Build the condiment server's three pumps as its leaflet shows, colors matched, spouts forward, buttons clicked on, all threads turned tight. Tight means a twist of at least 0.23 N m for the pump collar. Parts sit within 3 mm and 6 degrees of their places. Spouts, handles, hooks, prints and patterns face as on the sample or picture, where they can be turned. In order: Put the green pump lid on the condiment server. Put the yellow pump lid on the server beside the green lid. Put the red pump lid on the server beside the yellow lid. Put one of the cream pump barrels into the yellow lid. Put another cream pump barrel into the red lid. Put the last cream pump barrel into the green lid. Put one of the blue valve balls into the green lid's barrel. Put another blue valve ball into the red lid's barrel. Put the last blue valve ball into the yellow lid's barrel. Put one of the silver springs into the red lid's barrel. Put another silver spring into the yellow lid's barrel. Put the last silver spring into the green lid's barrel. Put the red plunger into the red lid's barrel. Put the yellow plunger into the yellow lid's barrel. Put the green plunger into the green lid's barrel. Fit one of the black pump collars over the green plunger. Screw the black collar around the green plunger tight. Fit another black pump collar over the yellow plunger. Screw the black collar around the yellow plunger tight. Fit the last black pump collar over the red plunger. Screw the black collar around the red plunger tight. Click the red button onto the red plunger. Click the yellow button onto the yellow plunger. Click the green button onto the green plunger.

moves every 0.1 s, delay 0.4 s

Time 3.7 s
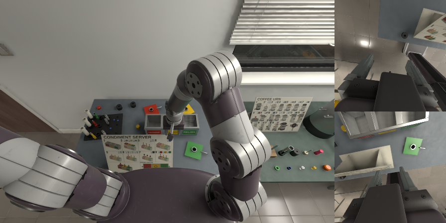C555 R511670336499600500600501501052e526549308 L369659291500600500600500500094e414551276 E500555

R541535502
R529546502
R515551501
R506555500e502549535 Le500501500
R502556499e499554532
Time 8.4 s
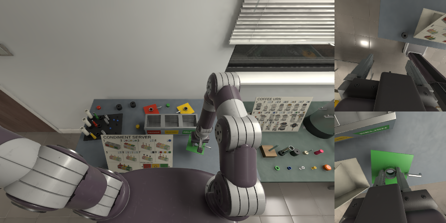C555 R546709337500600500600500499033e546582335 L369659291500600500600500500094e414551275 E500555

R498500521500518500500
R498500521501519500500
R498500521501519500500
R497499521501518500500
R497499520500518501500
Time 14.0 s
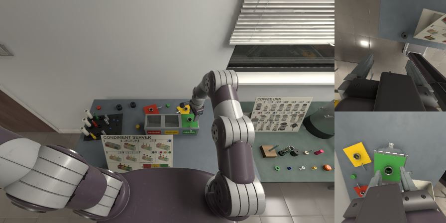C555 R543698379500600500533500406052e545584338 L369659291500600500600500500094e414551276 E500555

B554514499
B550513499
B541511500
B529508500
B516505500
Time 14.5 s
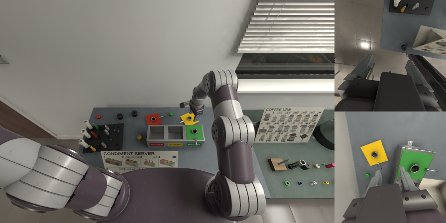C555 R544698378500600500533500406052e546584334 L369659291500600500600500500094e416551271 E500555

hold
hold
hold
hold
hold
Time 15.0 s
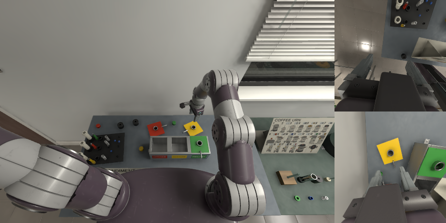C555 R544698377500600500533500406052e546583335 L369659289500600500600500500094e415551272 E500555

hold
hold
hold
hold
R501500499
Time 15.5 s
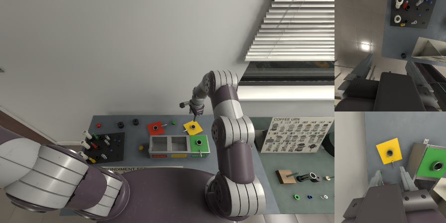C555 R544698379500600500533500406052e545584338 L369659291500600500600500500094e414551276 E500555

R502504500
R503509500
R505517499
R506526499500499500500
R508534500
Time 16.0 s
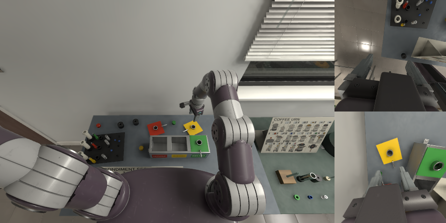C555 R544698379500600500533500406052e545584338 L369659291500600500600500500094e414551275 E500555

R509539500
R509537500501499501500
R508531500
R505520500
R503512499
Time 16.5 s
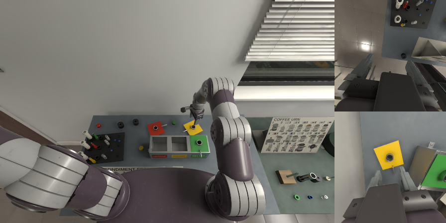C555 R546712379500600499534499406052e547594341 L369659291500600500600500500094e415551275 E500555

R502505499
hold
hold
R499504500
R498510500500500499500
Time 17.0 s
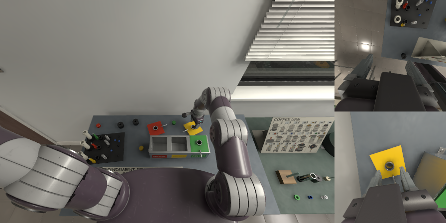C555 R549725379499600500535500406052e549607342 L369659291500600500600500500094e414551275 E500555

R499518499
R499522500
R500520500
R501514499
R501507499
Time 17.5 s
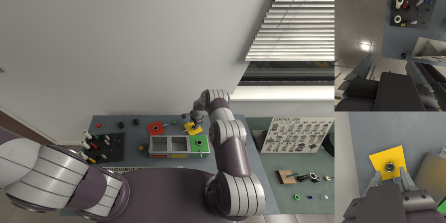C555 R549727379500600500535500406052e548610342 L369659291500600500600500500094e414551275 E500555

hold
hold
R501499499500500500476
hold
hold
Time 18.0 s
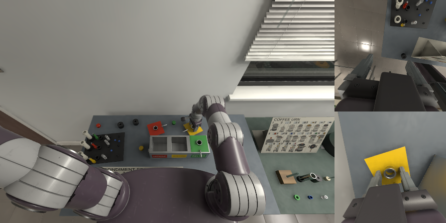C555 R548736379500600500535500406052e548619341 L369659291500600500600500500094e414551275 E500555

hold
hold
R501499499500500500495
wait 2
R500494499
R500486499
R501474500
R501463499
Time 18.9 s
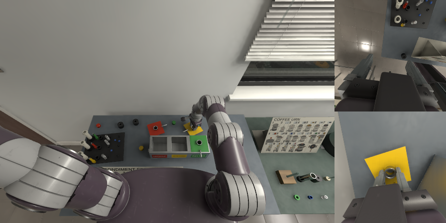C555 R548736379501600500535500406033e548619341 L369659291500600500600500500094e415551275 E500555

R501452499
R500447498500499501500
R497448494500496501500
R495454490499493500500
R491465485499490500500
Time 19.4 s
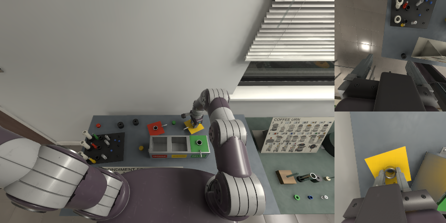C555 R548726379501600500535500406033e548609342 L369659291500600500600500500094e414551275 E500555

R488477480499486500500
R486489477500484500500
R485496475500482500500
R484500474499481500500
R484500475499482500500
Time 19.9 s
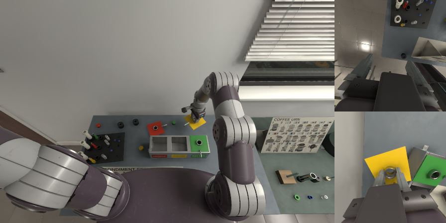C555 R545701374500600500546500411033e547585338 L369659291500600500600500500094e414551275 E500555

R484500475500482500500
R484500474500482500500
R484500474500482500500
R485500475500482500500
R485501474500481500500
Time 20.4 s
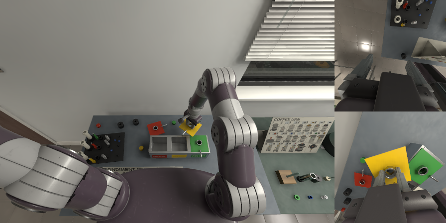C555 R537700362500600500573500431033e541579334 L369659291500600500600500500094e415551275 E500555

R485501474499482501500
R484501475500482501500
R484501476500482501500
R486503478501484501500
R489505482503487502500
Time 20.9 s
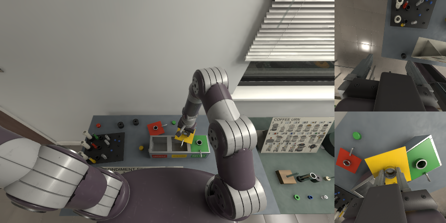C555 R528701348500600501592500461033e533576331 L369659291500600500600500500094e415551275 E500555

R493505489503492503500
R497504495502496504500
R500502498501499504500e512508478 Le500501500
hold
hold
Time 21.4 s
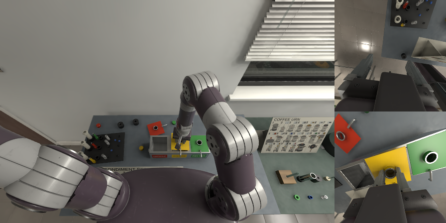C555 R520703337499600503599502488033e526576326 L369659291500600500600500500094e415551275 E500555

hold
hold
hold
R502499497
hold
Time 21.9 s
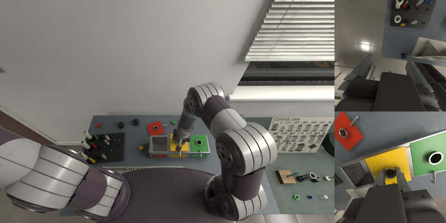C555 R519704337495600505599506490033e529579318 L369659291500600500600500500094e415552275 E500555

hold
hold
R501500499
R502502500
R502504501
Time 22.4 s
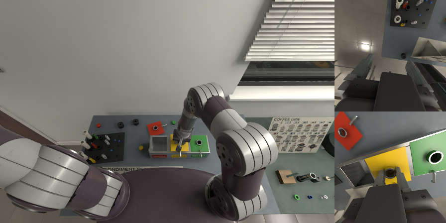C555 R520705337495600505599505490033e529579317 L369659291500600500600500500094e415552275 E500555

R501504500
R501504499
R502503498
R503502497
R503501497500500499500
R502503498498500498500
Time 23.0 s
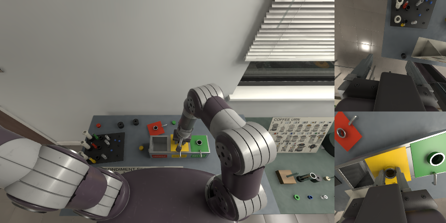C555 R520706337495600505599505490033e529581318 L369659291500600500600500500094e415552275 E500555

R501504499497500497500
R500504500497500497500
R500503500498500498500
hold
R501499499
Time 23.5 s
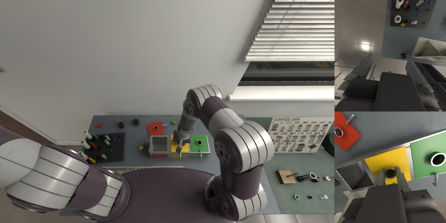C555 R521708337496600504599504490033e528583320 L369659291500600500600500500094e415552276 E500555

R501499498501500501500
hold
hold
hold
hold
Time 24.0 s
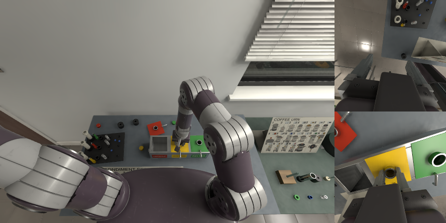C555 R520709337500600501599500490033e524583327 L369659291500600500600500500094e415552275 E500555

R501499498500499501519 L506501502500500500460
L511504506500500500460
R501493500 L520509513500500500473
R502487500 L529514520
R509483499499500500500 L536518526
R519482499 L539520529
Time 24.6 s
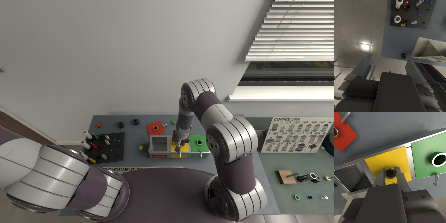C555 R520709336499600502599501489042e525583325 L370660291500600500600500500079e415552275 E500555

R534486497 L541521530
R548491495 L542521530
R555495493500500499500 L542521530
R558497492 L542521530
R558498493 L541522531
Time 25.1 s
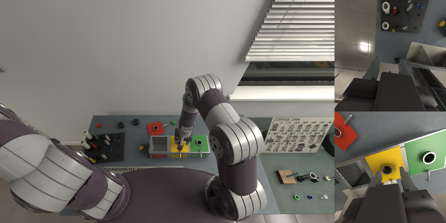C555 R524703337499600501599501490052e529576324 L385668303500600499600500500052e419553283 E500555

R559498493 L541521531
R558498493 L541521530
R558498492 L541521531
R558498492 L541522530
R558498493 L540522530
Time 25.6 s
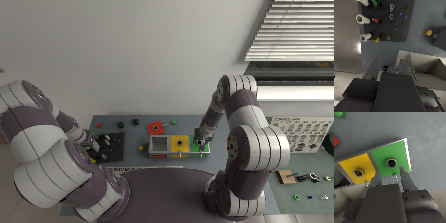C555 R548700335498600501599502490052e551574320 L404679318499600499600501500052e425560297 E500555

R559498493 L541522531
R557498493 L541521531
R553500494 L541521531
R545502495 L540521531
R531504496 L540522532
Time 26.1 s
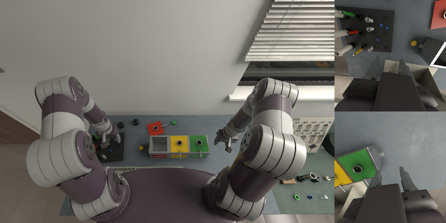C555 R581698332498600501599502490052e574573314 L427692337499600499600501500052e436570313 E500555

R517505498 L539522531
R507504498 L539522531
L539522531
R499499499500500499500 L540522531501500500500
R499499499 L539522531
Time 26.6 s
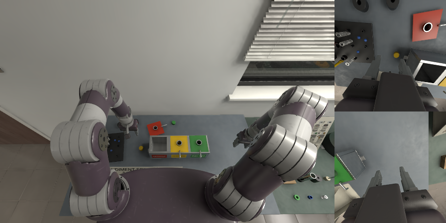C555 R605699330498600501599502490052e588577309 L449704353499600499600501500052e450583325 E500555

L535522528
L530521523
L519516515
L510512509
hold
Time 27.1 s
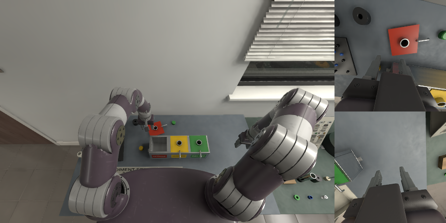C555 R607700330499600501599501490052e590578309 L470716370499600499600501500052e464600333 E500555

L500501501
hold
hold
hold
hold
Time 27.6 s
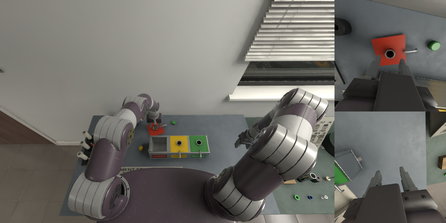C555 R607700329499600501599501490052e590578309 L479724377499600500600501500052e470613334 E500555

R497498500
L498498499
hold
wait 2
L500504499500499499500
L500510499
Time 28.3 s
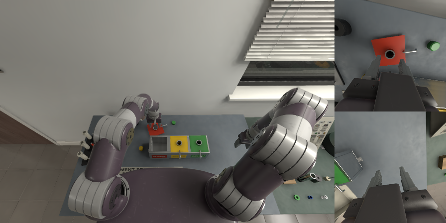C555 R607700330499600501599501490052e589578309 L479724378499600500600501500052e469613334 E500555

L499518499
L499522500
L499519499
L499513499
R499499499 L499506499
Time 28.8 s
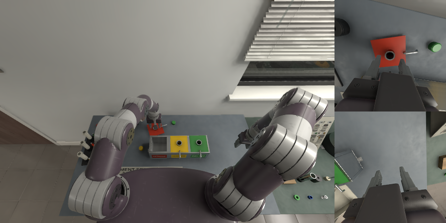C555 R607700330499600501599501490052e589578309 L479727378500600500600500501052e469615335 E500555

hold
hold
L500499499500500500476
hold
hold
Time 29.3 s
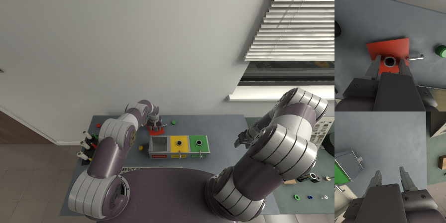C555 R607700330499600501599501490052e589578309 L479735378500600500600500501052e469624334 E500555

hold
hold
L499499499500500500494
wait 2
L499493499
L499485499
L499472500
L499459499
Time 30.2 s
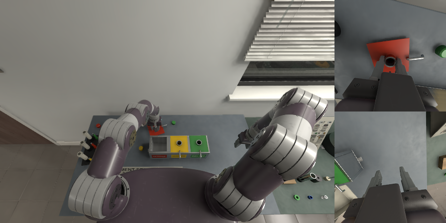C555 R607700330499600501599501490052e589578309 L479735378500600500600500501033e469624334 E500555

L499449499500501500500
L500445498
L500449496499504500500
L500456494499507500500
L501467491499512500500
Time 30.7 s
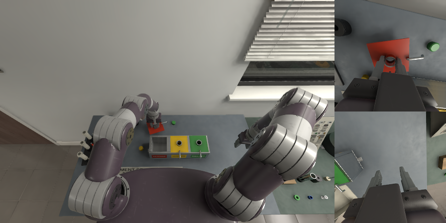C555 R607700330499600501599501490052e589578309 L479722377500600500600500501033e469613334 E500555

L502479488500515500500
L502490486500517500500
L502496485500519500500
L503499485499519500500
L503500485499519500500
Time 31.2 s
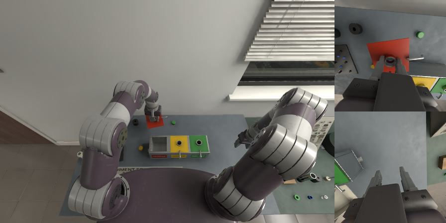C555 R607700330499600501599501490052e589578309 L480700375500600500599500487033e469591331 E500555

L503499486500519499500
L502499485500519499500
L502499485500519500500
L502500484500519500500
L503500485500519500500
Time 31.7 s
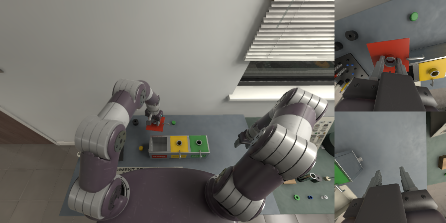C555 R607700330499600501599501490052e589578309 L482699368500600500589500454033e471586328 E500555

L503499486500519500500
L502499485500519500500
L502499485500518500500
L503499485499518500500
Re500500501 L503500485499519499500e502499492
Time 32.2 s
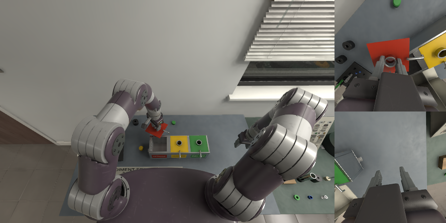C555 R607700330499600501599501490052e589578309 L484699360500600500567500425033e472583325 E500555

L502500485500519499500
L502499485500519500500
L502499485500519500500
L503499485500519500500
L503499485500519500500
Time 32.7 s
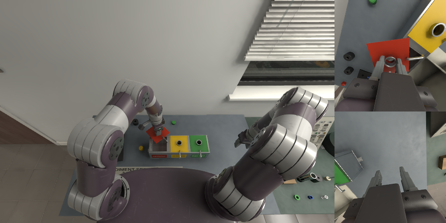C555 R607700330499600501599501490052e589577309 L486699353500600499536499407033e474581322 E500555

L502500485500519500500
L502500486500519499500
L502501485499518500500
L502502487498517501500
L501504488497514502500
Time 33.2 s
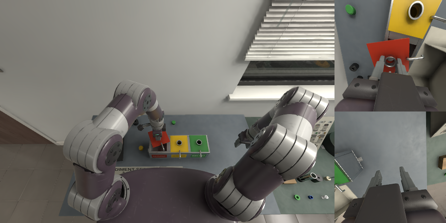C555 R607699330499600501599501490052e589577309 L488699345499600500501500400033e476579318 E500555

L500505492497509503500
L499505495497504503500
hold
L499500499
hold
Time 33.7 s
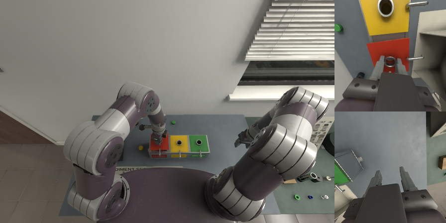C555 R607699330499600501599501490052e589577309 L489701339497600497471496404033e479579317 E500555

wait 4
L499499498
hold
L499499499500501500500
hold
hold
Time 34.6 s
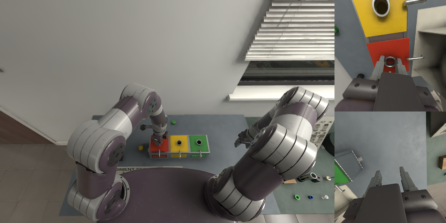C555 R607699330499600501599501490052e589577309 L489703338495600495470493405033e480581317 E500555

L499499499
L497501499
L496503500
L496503500
L498503500
L499504499
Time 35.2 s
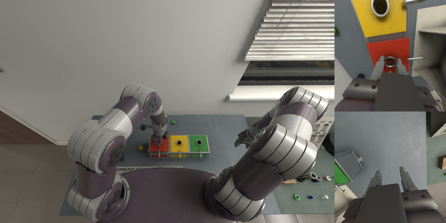C555 R607699330499600501599501490052e589577309 L489703338495600495469493405033e480581317 E500555

L501503500
L502501502
L501501502502500498500
L500503500503500497500
L499503498503500496500
